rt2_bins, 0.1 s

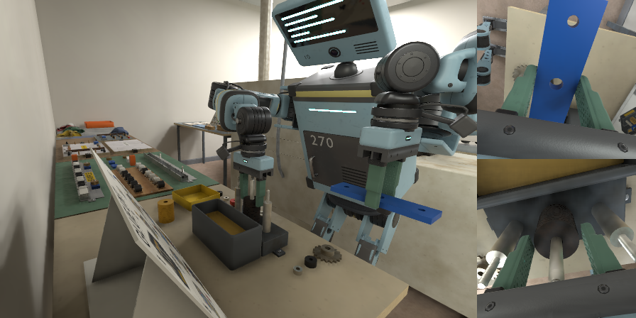R 473 -3 109, -1 0 -100, 1 -100 0, 55. L 438 301 208, 1 -1 -100, 100 -2 1, 44. Base. Camera 873 472 369, -58 -78 -24, -80 59 2

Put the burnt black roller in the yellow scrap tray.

0 128 128 128 128 128 128 176 128 128 128 128 128 128 179 128 128 128
